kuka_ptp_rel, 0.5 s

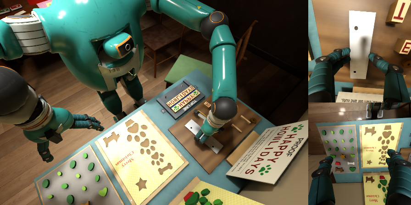R joints 114 90 -90 121 111 -86 -38, 371 -289 265, 0 0 -100, 0 100 0, 126, tips 0 -75 146, 12 74 147, -12 74 147. L joints 92 33 -92 60 -82 71 139, 572 113 30, 0 0 -100, -8 100 0, 43, tips 0 31 146, 12 -30 147, -12 -30 146. Torso joints 477. Base. Camera 617 -188 664, -43 32 -85, 63 78 -3

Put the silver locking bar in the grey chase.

R: PTP_REL {A1 0.05, A2 -0.02, A3 0.04, A4 -0.01, A5 0.02, A6 -0.04, A7 0.03}
L: PTP_REL {A1 -0.02, A2 0.09, A3 -0.02, A4 0.15, A5 -0.08, A6 -0.09, A7 -0.11}
L: GRIP(18.6)
L: SET_thumb({thumb_x 0.0, thumb_y -4.8, thumb_z -2.2})
L: SET_index({index_x 0.0, index_y 3.1, index_z -1.0})
L: SET_middle({middle_x 0.0, middle_y 3.6, middle_z -1.0})
